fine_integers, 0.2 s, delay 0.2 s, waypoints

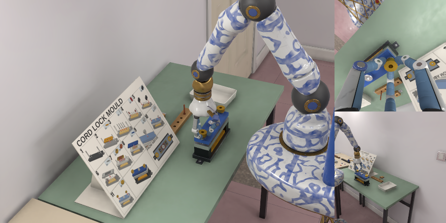R 405 26 118, 0 1 -100, 93 38 0, 25, tips 0 -18 146, 19 9 146, -18 11 146. Base. Camera -193 1316 1209, 41 -71 -57, -88 -46 -5
40517,2570,11752,-17522,-25990,-123,2458,0,-1843,14596,1919,874,14591,-1824,1113,14604,0,0,0

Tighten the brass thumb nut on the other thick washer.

40761,2397,11804,-27454,-15230,-129,992,0,-511,13932,-25,449,13684,-193,-32,13666,8,-19,-9
